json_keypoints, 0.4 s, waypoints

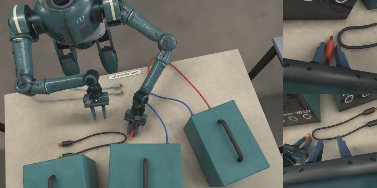R 533 52 171, 62 -6 -78, -9 -100 0, 36. L 608 185 15, 64 -39 -66, -52 -86 0, 28. Base. Camera 899 196 1323, -35 6 -93, 21 98 -2
{"right": {"points": [458.3, 59.2, 265.1, 535.5, 80.4, 171.4, 530.2, 24.4, 171.3]}, "left": {"points": [531.1, 231.9, 94.5, 595.9, 164.7, 15.5, 620.6, 205.5, 15.4]}, "base": [0.0, 0.0, 0.000]}

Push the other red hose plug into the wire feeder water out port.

{"right": {"points": [458.9, 59.2, 264.8, 535.9, 80.3, 170.9, 530.7, 24.4, 170.9]}, "left": {"points": [532.1, 232.0, 92.7, 604.0, 176.7, 13.5, 614.3, 193.8, 13.5]}, "base": [0.1, 0.2, 0.000]}
